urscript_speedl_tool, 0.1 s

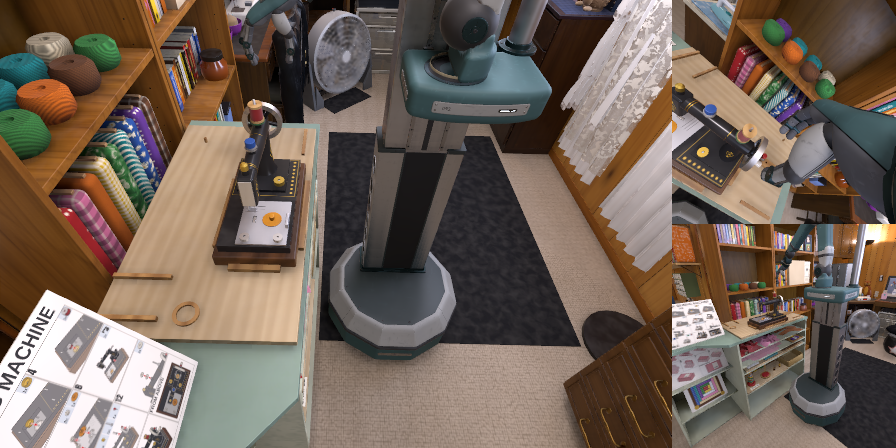R -133 368 801, 5 100 0, -100 5 4, 60, tips 15 9 124, 21 84 126, 4 85 125. Base. Camera 1606, 2 75 66, 100 -2 0

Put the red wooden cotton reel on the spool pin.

speedl(in_tool([-0.092, -0.083, -0.072, -0.02, 0.01, 0.25]), a=5)
rq_move(96)
set_thumb([0.000, 0.000, 0.000])
set_index([0.000, 0.000, 0.000])
set_middle([0.000, 0.000, 0.000])
set_base([0.000, 0.000, 0.00])
